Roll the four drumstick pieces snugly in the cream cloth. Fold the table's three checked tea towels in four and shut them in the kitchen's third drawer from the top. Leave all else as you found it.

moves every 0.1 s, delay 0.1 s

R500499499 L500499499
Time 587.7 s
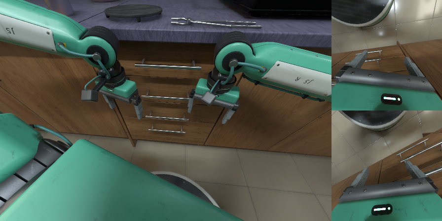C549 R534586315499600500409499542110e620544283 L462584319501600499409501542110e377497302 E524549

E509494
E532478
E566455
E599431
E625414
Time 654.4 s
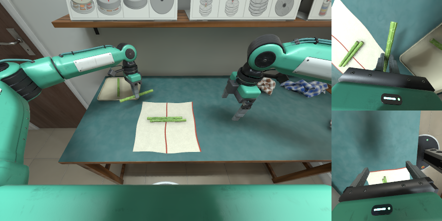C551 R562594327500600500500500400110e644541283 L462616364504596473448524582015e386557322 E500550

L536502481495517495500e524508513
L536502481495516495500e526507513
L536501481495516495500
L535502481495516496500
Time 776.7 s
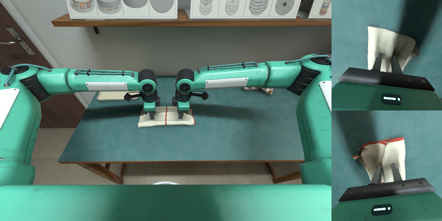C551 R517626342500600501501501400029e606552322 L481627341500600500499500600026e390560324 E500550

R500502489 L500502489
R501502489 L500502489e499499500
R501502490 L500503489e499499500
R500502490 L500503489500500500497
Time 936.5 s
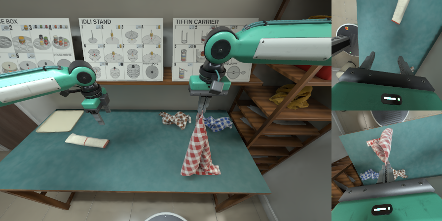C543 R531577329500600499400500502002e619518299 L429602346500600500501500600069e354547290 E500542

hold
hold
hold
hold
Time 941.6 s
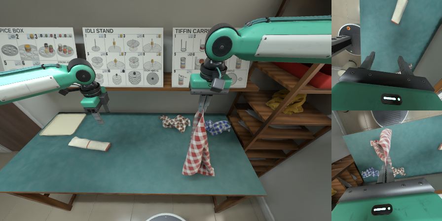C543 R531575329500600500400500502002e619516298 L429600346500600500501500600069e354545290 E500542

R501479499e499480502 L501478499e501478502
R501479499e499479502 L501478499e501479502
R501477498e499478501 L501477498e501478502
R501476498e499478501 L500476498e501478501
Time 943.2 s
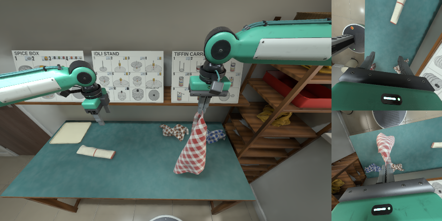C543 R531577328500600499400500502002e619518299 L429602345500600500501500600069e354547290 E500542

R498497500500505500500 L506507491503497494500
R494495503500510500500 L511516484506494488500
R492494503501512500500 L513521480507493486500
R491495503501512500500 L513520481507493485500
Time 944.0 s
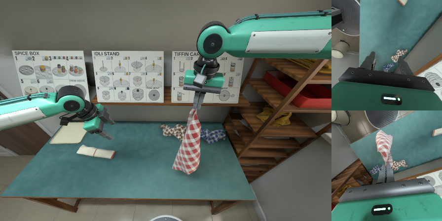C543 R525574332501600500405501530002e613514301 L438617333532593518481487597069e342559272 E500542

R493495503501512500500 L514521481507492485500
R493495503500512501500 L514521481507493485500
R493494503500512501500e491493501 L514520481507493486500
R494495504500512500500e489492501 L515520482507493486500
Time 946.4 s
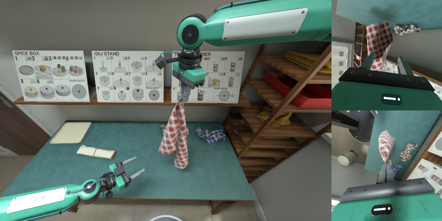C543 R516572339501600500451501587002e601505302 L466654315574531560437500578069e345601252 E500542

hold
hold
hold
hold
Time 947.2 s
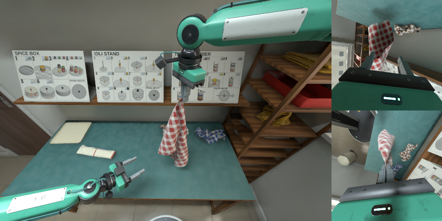C543 R516572339501600500451501587002e601504302 L466654315574531560437500578069e345601252 E500542

hold
hold
hold
hold
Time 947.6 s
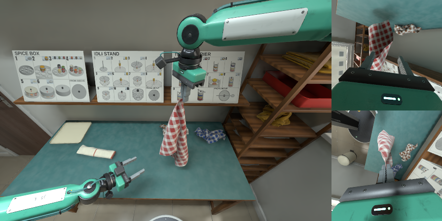C543 R516572339501600500451501587002e601505302 L466654315574531560437500578069e345601252 E500542

hold
hold
hold
hold
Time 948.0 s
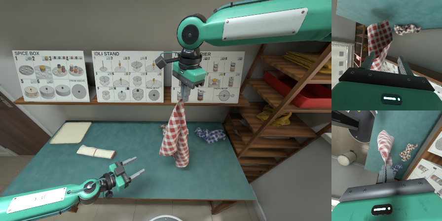C543 R516572339501600500451501587002e601505302 L466654315574531560437500578069e345601252 E500542

hold
hold
hold
hold
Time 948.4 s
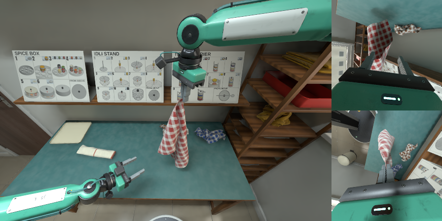C543 R516572339501600500451501587002e601504302 L466654315574531560437500578069e345601252 E500542

hold
hold
hold
hold
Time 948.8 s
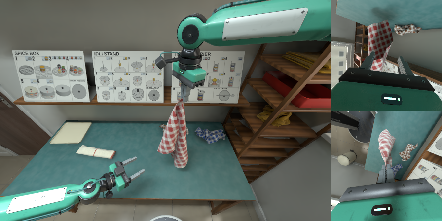C543 R516572339501600500451501587002e601505302 L466654315574531560437500578069e345601252 E500542

hold
hold
hold
hold
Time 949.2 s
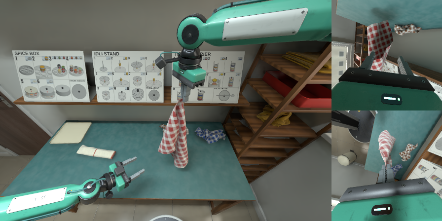C543 R516572339501600500451501587002e601504302 L466654315574531560437500578069e345601252 E500542

hold
hold
hold
hold
hold
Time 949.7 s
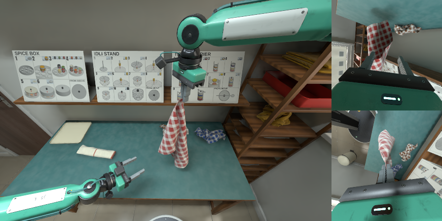C543 R516572339501600500451501587002e601504302 L466654315574531560437500578069e345601252 E500542

hold
hold
hold
hold
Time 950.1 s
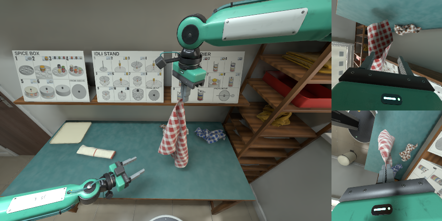C543 R516572339501600500451501587002e601504302 L466654315574531560437500578069e345601252 E500542

hold
hold
hold
L518500500504499495511
L535502501509498490521
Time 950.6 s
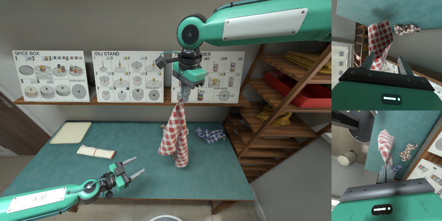C543 R516572339501600500451501587002e601504302 L466654315574530560437499578069e346605251 E500542

L543503502511498488500e532556496
L542503502510498488510e534550499
L542502502510499488500
L539502502510499489500
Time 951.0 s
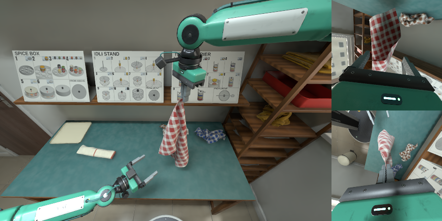C543 R516572339501600500451501587002e601505302 L483656316576508565435500576100e360627250 E500542

L525501500506499493500
L510500499
L501499499501500500500
L499499499
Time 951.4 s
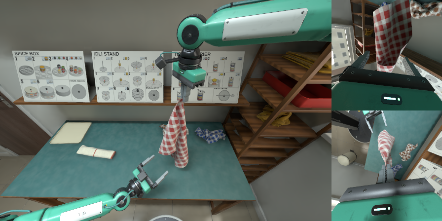C543 R516572339501600500451501587002e601505302 L492656316575497566434500575100e366633251 E500542

hold
hold
hold
hold
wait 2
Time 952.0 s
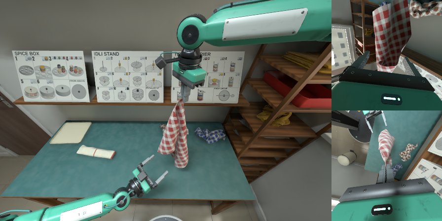C543 R516572339501600500451501587002e601505302 L492656316575496566434500575100e366633251 E500542

R500499500506497497500 L501499498500498500500
R499499503511493494500 L502499498499496501497
R498499503514490492500 L502498498499496500500
R498499503514490492500 L502498498500496500500
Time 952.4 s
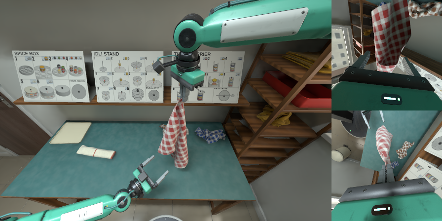C543 R515572340507599513443494582002e598501301 L492656316572497569431500572097e367634248 E500542

R499499503514490492500 L502498498500495500500
R499499504513490492500 L502499498500495500497
R499499504513490492500 L502498498500495501500
R499499504514490493500e489489494 L502499498500496501500
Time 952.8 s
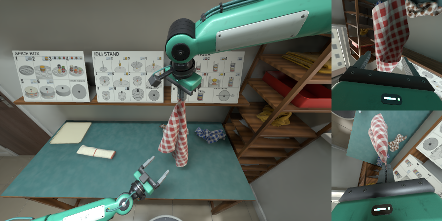C543 R515572342516593533431487571002e593497300 L493656316567498574426500567094e370637246 E500542

R499498503514490493500e489488493 L502499498500496500500
R499499503513490492500 L502498498500495500496
R499499504513490492500 L502498498500495500500
R499500504514490492500 L502499498500496500500
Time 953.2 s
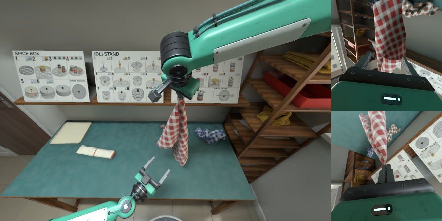C543 R514572345519583553419483557002e589492298 L493655315562498578422500562090e373640243 E500542

R499499504514490492500 L502499499499496500500
R499499503513490492500 L502498499499495500497
R499499503513490492500 L502498498500495500500
R499499503513490492500e488494497 L503498497500495500500
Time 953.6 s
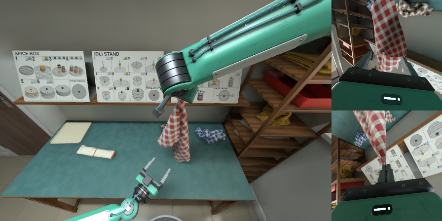C543 R513572347519568571410483540002e584490296 L494655315557499582418500557087e375642241 E500542

R499499503514490492500 L503498498500496501500
R499499504514490492500 L502498498500496501497
R499499504513490492500 L502499498500495500500
R499499504513490492500 L502499498500495500500
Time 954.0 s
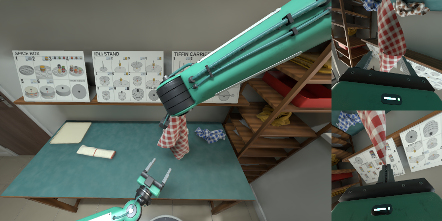C543 R512572349514551585404488524002e579487296 L495654315551499586414500551084e379645239 E500542

R499499504513490492500e488498501 L502499498500496500500
R499499504514490493500e487499502 L502498498500496500496
R499499503514490492500e489501504 L502498498500495500500
R499499503512490493500e495507509 L502498498500495500500
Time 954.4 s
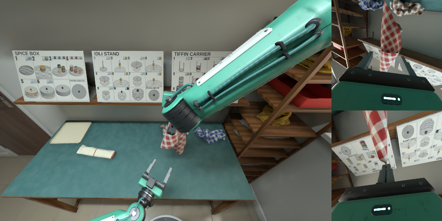C543 R511572351506532595400496507002e574487297 L495654314546500589411500546080e382647236 E500542

R500499501508494495500
hold
hold
hold
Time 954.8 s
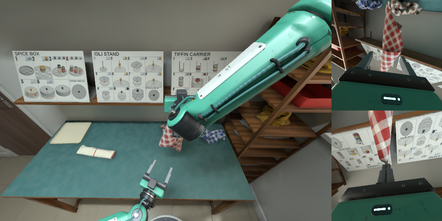C543 R511572352502525597400500502002e573489298 L495654314544500590410500544080e384648235 E500542

hold
R500499499
hold
hold
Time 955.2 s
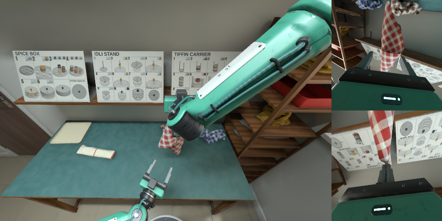C543 R511572352502525597400500502002e573489299 L495654314544500590410500544080e384648236 E500542

hold
hold
hold
hold
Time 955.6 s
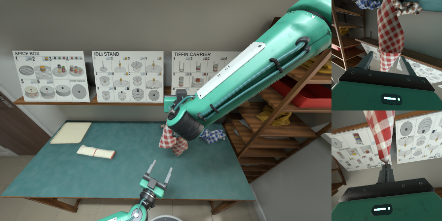C543 R511572352502525597400500502002e573489299 L495654314544500590410500544080e384648235 E500542

hold
hold
hold
hold
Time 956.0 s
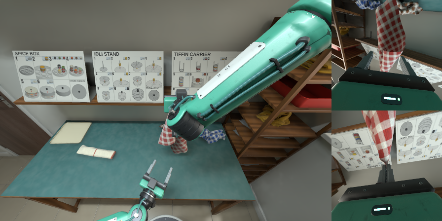C543 R511572352502525597400500502002e573489299 L495654314544500590410500544080e384648235 E500542

hold
hold
hold
hold
